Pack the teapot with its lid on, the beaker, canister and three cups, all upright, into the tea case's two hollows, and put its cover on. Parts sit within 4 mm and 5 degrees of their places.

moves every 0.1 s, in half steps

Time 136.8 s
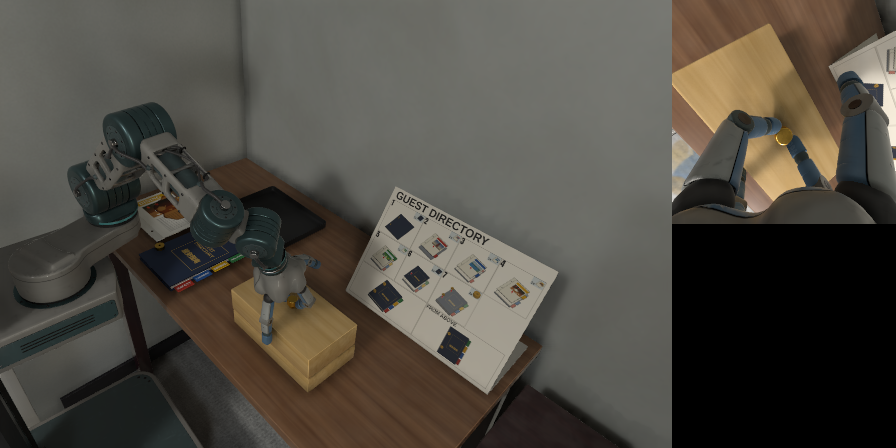C536 R487685435521592533586499449017t500482656i598500656m500517657r402500656e418596443

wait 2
R500500500t500515493m500476486
Rt500505498m500491496
Rt500499500m500501500
Rt500497500m500503500
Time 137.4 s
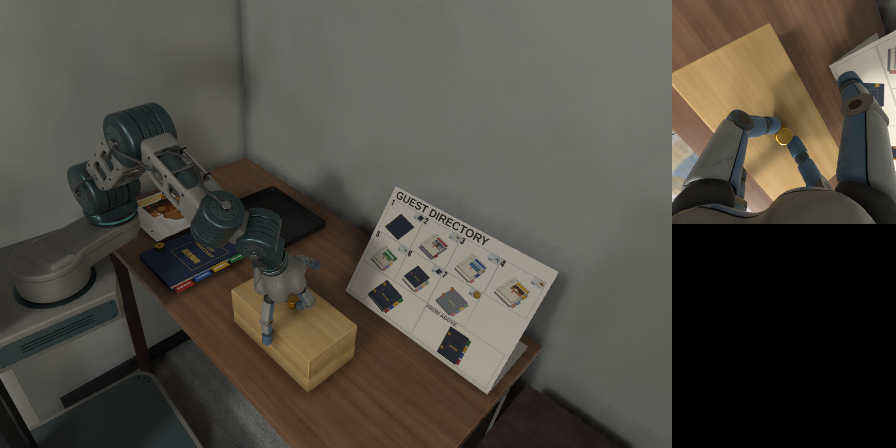C536 R487685435521592533586499449020t500480657i598500656m500519657r402500656e418596443

Rt500495500m500505500
Rt500492500i513500493m500508500r487500493
Rt500495501i515500491r485500491
Ri518500488r486500491
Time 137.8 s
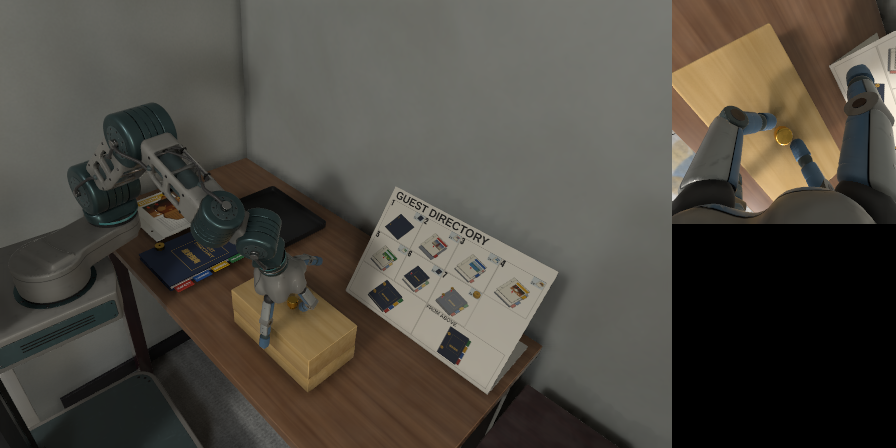C536 R487686435521592533586499449035t500473657i609500649m500527657r390500650e418597443

R500496500i514500490r490500493
R500484500i511500492r489500491
R500472500i507500494r491500492
R498462498
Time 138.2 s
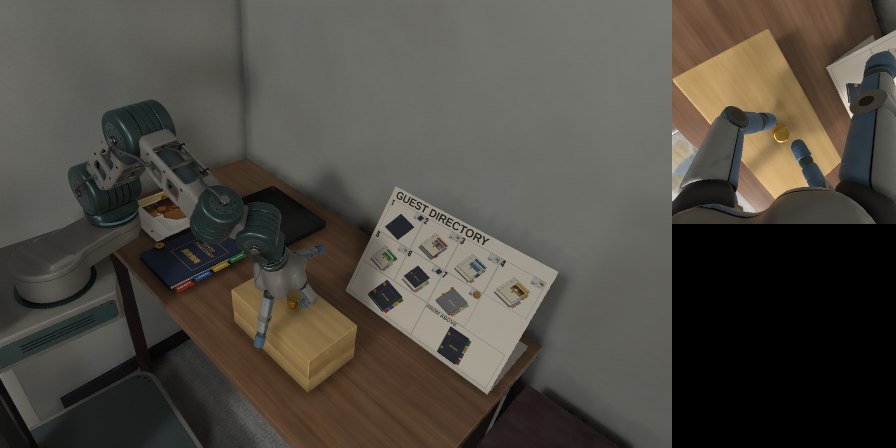C536 R487682435521592533586499449036t500473658i622500640m500528658r378500640e418595444

R494456494i502500498r497500497
R482452483r498500498
R469452473i501500499
R459460463
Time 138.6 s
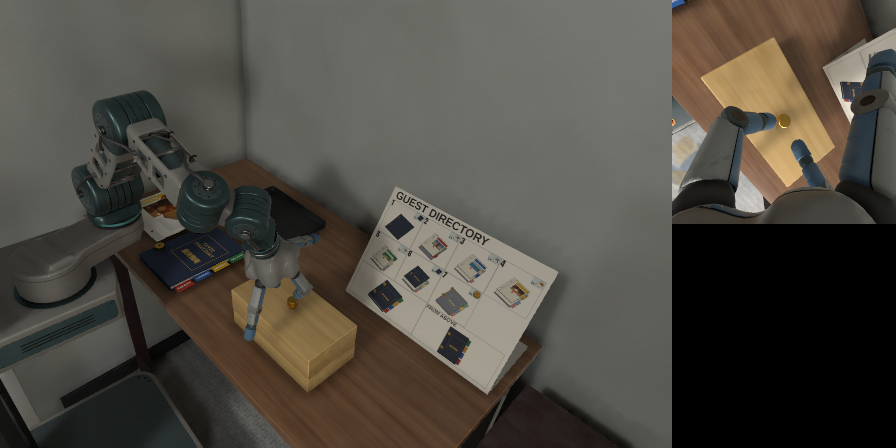C536 R482672431521592532586498448036t500473658i624500639m500528658r376500638e414591443

R457470463
R465480469
R475488479
R486496490
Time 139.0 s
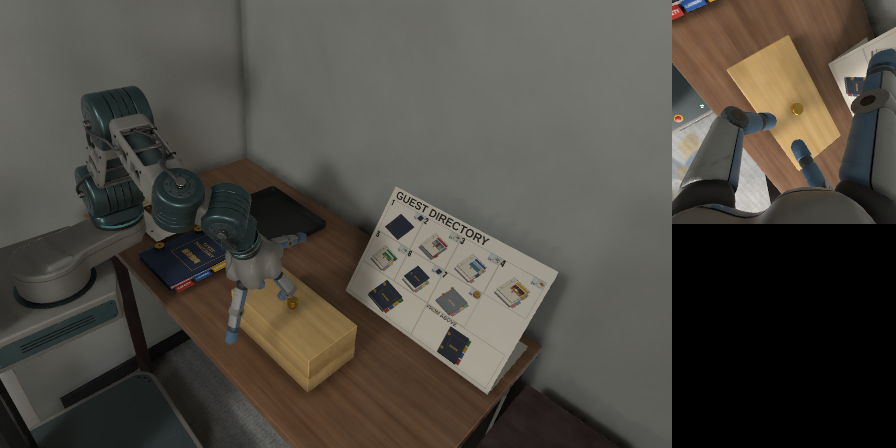C536 R476668425521592532586498448036t500473658i624500638m500528658r376500638e410588442

hold
hold
hold
hold
